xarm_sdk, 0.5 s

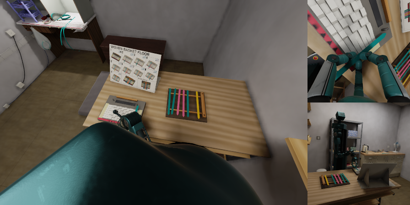R 194 356 60, 41 26 -87, 84 -49 25, 12, tips 0 -16 152, 10 6 151, -14 8 152. Base. Head 44 58. Camera 79 48 766, 38 37 -85, 70 -71 0
arm.set_servo_cartesian([193.8, 356.2, 59.9, 164.0, -24.5, 66.5])
arm.set_gripper_position(70)
arm.move_thumb(0.0, -16.2, 152.2)
arm.move_index(9.9, 5.7, 150.5)
arm.move_middle(-13.6, 7.8, 151.8)
base.move(0.0, 0.0, 0.0)
head.move(44.4, 58.2)

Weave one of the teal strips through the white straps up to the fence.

arm.set_servo_cartesian([73.0, 388.8, 59.2, 164.6, -24.8, 65.6])
arm.set_gripper_position(0)
arm.move_thumb(0.0, -13.9, 150.9)
arm.move_index(10.1, 6.1, 150.7)
arm.move_middle(-11.0, 5.5, 150.7)
base.move(0.3, 0.0, 0.0)
